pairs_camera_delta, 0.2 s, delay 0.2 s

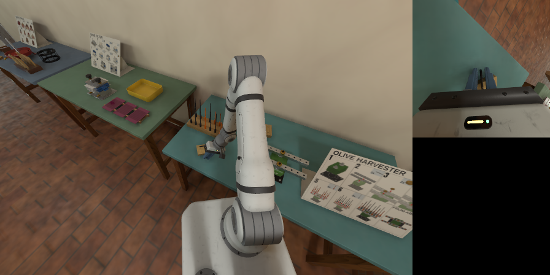R 3 117 907, -49 60 63, -85 -19 -48, 16. Base. Camera 808, 0 -62 -79

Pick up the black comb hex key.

position x=+0 y=+0 z=+0 grip=-16 | base forward=+0 left=+0 turn_left=+0.0
